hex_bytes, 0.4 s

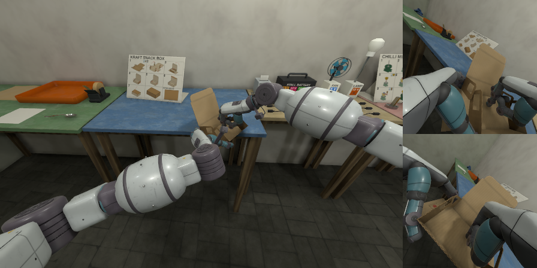R 116 418 630, -11 98 19, -88 -18 44, 0, tips 30 54 100, 25 63 155, 8 54 93. L 58 419 553, 55 47 69, 79 -3 -61, 119, tips 19 23 146, 27 -141 146, 5 -135 152. Base. Head -2 36. Camera 1238, 0 59 81, 100 0 0

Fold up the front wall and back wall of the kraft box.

800800800800800800FFF8008008007FF7EF7F580080080085C7FF7D381980081200080081D7E980C7F57FC80185D81F800800800800800
